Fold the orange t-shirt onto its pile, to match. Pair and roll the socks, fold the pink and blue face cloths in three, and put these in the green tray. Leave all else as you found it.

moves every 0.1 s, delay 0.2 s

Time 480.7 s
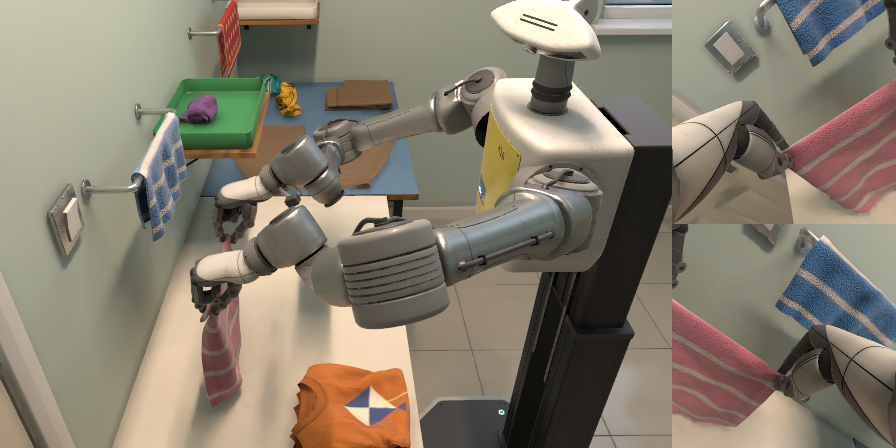C535 R448678497475597500403475500000t517544633i518563635m507549568r489546560e506666579 L447678443474597500597526500000t517457633i517437635m507452568r488453560e519598369

Rt501513495 Lt501487495
Rt501513495 Lt501487495
Rt501513495 Lt501487495
Rt501513495 Lt501487495
Rt501513495 Lt501487495
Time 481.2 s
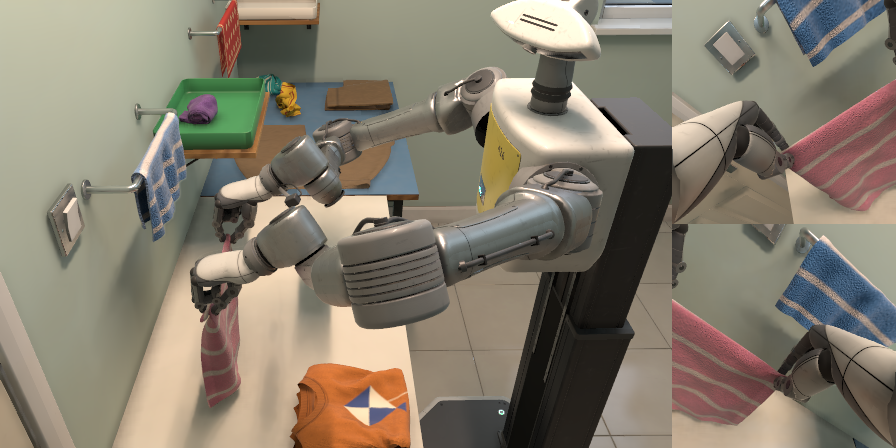C535 R448678497475597500403475500000t517544633i518563635m507549568r489546560e506666579 L447678443474597500597526500000t517457633i517437635m507452568r488453560e519598369

Rt501513495 Lt501487495
Rt501513495 Lt501487495
R500496501501500501500t501513495 L501496499500499501500t501487495
R499488500501500504500t501513495e496492499 L501489500500499503500t501487495
R500485499500500504500t501513495e495490498 L502486501500499504500t501487495
Rt501513495e497494499 L502491501t501487495
R500496501500500501500t501513495 Lt501487495
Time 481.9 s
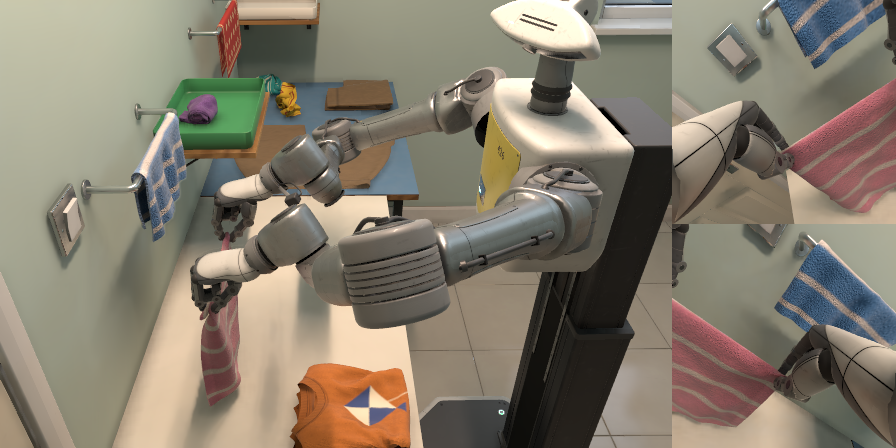C535 R448676497472596500404472500000t518544633i518563635m507549568r489546560e506664578 L447676443473596500596527500000t517457633i517437635m507452568r488453560e519597369

R500499501t501513495 Lt501487495
Rt501513495 Lt501487495
Rt501513495 Lt501487495
R501498501t501513495 L501498500t501487495
R501493501t501513495e500495499 L501493500t501487495e498494502
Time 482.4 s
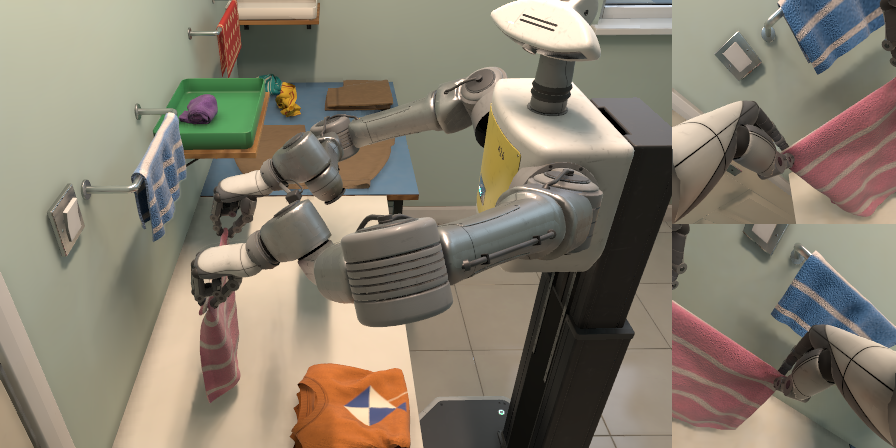C535 R447674496470596500404470500000t518544633i518563635m507549568r489546560e505663578 L447674443471596500596529501000t517457633i517437635m507452568r488453560e520597369

R501485501t501513495e500487499 L501485500t501487495e498486502
R502477501t501513495e500480499 L501477501t501487495e499480501
R502473501t501513495e499477499 L502473501t501487495e500477501
R501474501t501513495e499477499 L502474500t501487495e500478501
R501477501t501513495e500478500 L501477500t501487495e499480501
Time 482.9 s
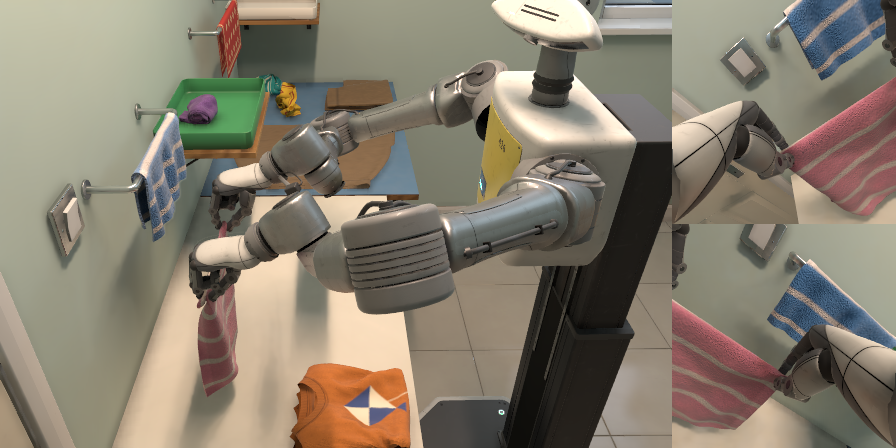C535 R447669496470596500404470500000t518544633i518563635m507549568r489546560e505658578 L447669443471596500596529501000t517457633i517437635m507452568r488453560e520591369

R501479501t501513495e500479500 L501479500t501487495e498481501
R501479502t501513495e500479500 L501479501t501487495e498480502
R501483502t501513495e501482501 L501482501t501487495e497483502
R502490502t501513495e502487501 L501489501t501487495e496489502
Rt501513495 Lt501487495
